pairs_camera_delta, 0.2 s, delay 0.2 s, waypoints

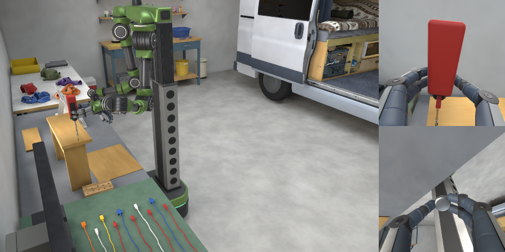R -620 -43 2360, 58 73 37, 15 -54 83, 20, tips 0 -19 144, 12 18 145, -12 18 145. L -581 -70 1524, -87 30 -39, -48 -37 79, 35, tips 0 25 144, 12 -27 146, -12 -27 146. Base. Camera 1045, -1 -90 -43

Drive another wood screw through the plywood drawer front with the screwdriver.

R: position x=+0 y=+0 z=+0 rotation rx=-0.2 ry=+0.4 rz=-0.2 grip=-15 thumb thumb_x=+0 thumb_y=+41 thumb_z=-26 index index_x=+0 index_y=-33 index_z=-17 middle middle_x=+0 middle_y=-34 middle_z=-19 | L: position x=+1 y=+12 z=+7 rotation rx=-0.3 ry=+0.3 rz=-0.1 grip=-15 thumb thumb_x=+0 thumb_y=-40 thumb_z=-21 index index_x=+0 index_y=+38 index_z=-17 middle middle_x=+0 middle_y=+38 middle_z=-18 | base forward=+0 left=+0 turn_left=+0.0
